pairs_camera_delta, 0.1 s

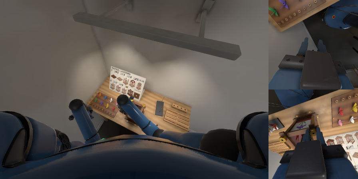R -75 189 773, 0 54 84, -86 -43 28, 23. L -362 215 748, 0 53 85, 50 74 -46, 36. Base. Camera 964, 0 -54 -84

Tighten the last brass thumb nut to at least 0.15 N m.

R: position x=+0 y=+0 z=+0 rotation rx=+0.0 ry=+3.0 rz=+4.7 grip=-23 | L: position x=+0 y=+0 z=+0 | base forward=+0 left=+0 turn_left=+0.0
